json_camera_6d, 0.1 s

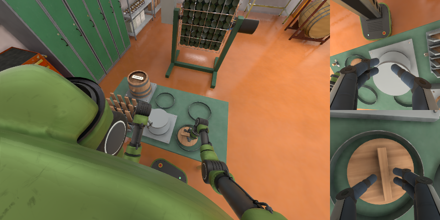R 212 225 988, -15 29 95, 28 -91 32, 35, tips 0 -27 145, 12 25 146, -12 25 146. L -131 101 797, 17 62 77, -74 -44 51, 26, tips 0 22 146, 12 -21 146, -12 -21 146. Base. Camera 1004, 0 -51 -86
{"right": {"position": [0.212, 0.225, 0.988], "rotation": [-0.949, -0.312, -0.054, 0.279, -0.905, 0.320], "gripper": 0.035, "thumb": [0.000, -0.027, 0.145], "index": [0.012, 0.025, 0.146], "middle": [-0.012, 0.025, 0.146]}, "left": {"position": [-0.131, 0.101, 0.797], "rotation": [-0.653, 0.655, -0.382, -0.739, -0.439, 0.511], "gripper": 0.026, "thumb": [0.000, 0.022, 0.146], "index": [0.012, -0.021, 0.146], "middle": [-0.012, -0.021, 0.146]}, "base": [0.000, 0.000, 0.000]}

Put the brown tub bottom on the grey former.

{"right": {"position": [0.212, 0.230, 0.998], "rotation": [-0.947, -0.315, -0.060, 0.280, -0.904, 0.322], "gripper": 0.015, "thumb": [0.000, -0.016, 0.145], "index": [0.012, 0.014, 0.146], "middle": [-0.012, 0.014, 0.146]}, "left": {"position": [-0.131, 0.101, 0.798], "rotation": [-0.653, 0.654, -0.382, -0.739, -0.439, 0.511], "gripper": 0.026, "thumb": [0.000, 0.023, 0.145], "index": [0.012, -0.021, 0.146], "middle": [-0.012, -0.021, 0.146]}, "base": [0.000, 0.000, 0.000]}
